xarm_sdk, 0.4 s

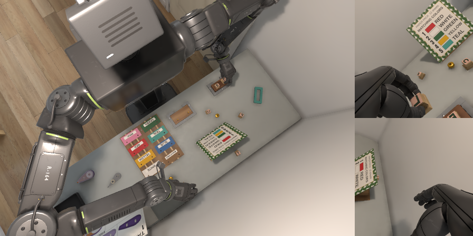R 456 -86 343, 0 0 -100, 72 69 0, 81, tips 13 -10 103, 18 89 104, 3 90 105, -11 90 102, -24 88 86. L 169 381 127, 18 0 -98, -98 2 -18, 14, tips 12 -26 104, 19 -53 105, 5 -53 105, -9 -36 47, -19 -35 43. Base. Camera 326 -28 1162, -12 8 -99, 55 84 1
right.set_servo_cartesian([456.3, -85.8, 343.1, 179.9, 0.1, 133.9])
right.set_gripper_position(850)
right.move_thumb(12.5, -10.4, 103.3)
right.move_index(17.7, 89.0, 104.3)
right.move_middle(3.3, 89.6, 105.3)
right.move_ring(-10.5, 89.9, 102.2)
right.move_little(-23.7, 87.9, 85.7)
left.set_servo_cartesian([169.4, 380.7, 127.4, -169.8, 0.2, -91.0])
left.set_gripper_position(148)
left.move_thumb(12.5, -26.4, 104.2)
left.move_index(19.5, -52.9, 104.8)
left.move_middle(5.2, -53.0, 104.8)
left.move_ring(-9.0, -36.1, 47.0)
left.move_little(-18.6, -34.9, 42.5)
base.move(0.0, 0.0, 0.0)

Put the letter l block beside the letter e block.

right.set_servo_cartesian([457.2, -85.1, 342.6, 180.0, 0.1, 133.9])
right.move_thumb(12.5, -10.3, 103.3)
right.move_ring(-10.6, 89.9, 102.2)
left.set_servo_cartesian([164.1, 383.1, 98.2, -170.0, 0.2, -89.9])
left.set_gripper_position(0)
left.move_thumb(14.2, -43.3, 98.3)
left.move_index(18.4, -44.6, 102.3)
left.move_middle(5.1, -44.4, 101.0)
left.move_ring(-9.1, -36.3, 46.9)
left.move_little(-18.2, -34.9, 43.0)
base.move(0.1, 0.0, 0.0)
